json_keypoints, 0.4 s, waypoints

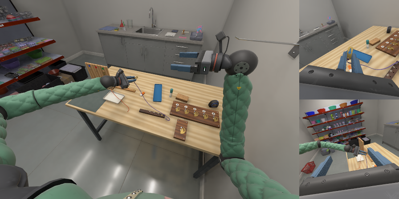R 601 -32 539, 30 94 -16, 95 -30 1, 110. L 829 246 262, 73 -61 -30, -67 -58 -47, 15. Camera 143 17 753, 70 11 -71, 16 -99 0
{"right": {"points": [564.5, -145.2, 557.3, 538.8, -12.6, 538.2, 662.6, -52.1, 539.1]}, "left": {"points": [741.1, 319.0, 297.7, 817.4, 235.8, 253.4, 840.7, 255.8, 269.6]}}

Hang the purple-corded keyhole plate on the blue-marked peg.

{"right": {"points": [565.2, -145.7, 556.8, 539.5, -13.0, 537.9, 663.3, -52.6, 538.7]}, "left": {"points": [762.5, 444.5, 264.8, 859.8, 374.9, 251.4, 869.9, 390.5, 258.8]}}
